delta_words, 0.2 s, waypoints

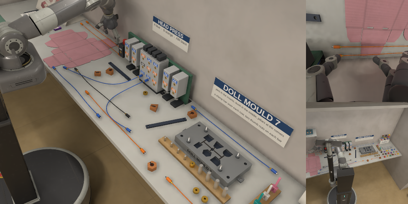R -215 991 1771, 4 96 27, -64 -18 74, 96, tips 0 -61 176, 30 125 157, 0 59 178, -30 124 157. Base. Camera 1107, 4 66 75, 100 -6 0

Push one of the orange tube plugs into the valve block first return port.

R right 8 down 3 away 13 tipaway 1 open 1t500500500i500500499m500501501r500500500 B500500501
